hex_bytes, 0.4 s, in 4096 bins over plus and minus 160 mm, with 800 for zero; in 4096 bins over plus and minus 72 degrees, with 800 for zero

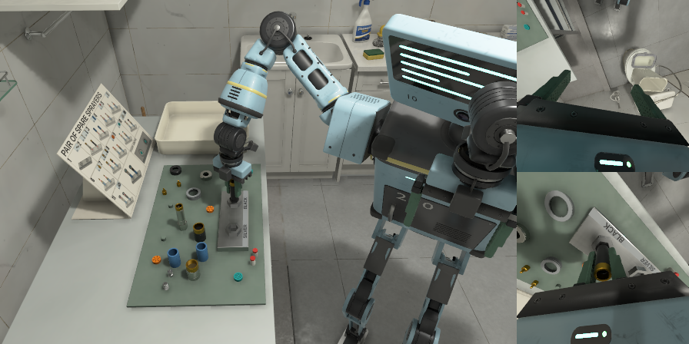R -80 829 899, 1 100 1, 82 0 -57, 22. L 296 462 404, 0 100 0, 85 0 -52, 110. Base. Camera 912, 0 64 77, 100 0 0

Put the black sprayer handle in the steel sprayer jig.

8008008008048037FC9E7800800800800800800000800800800
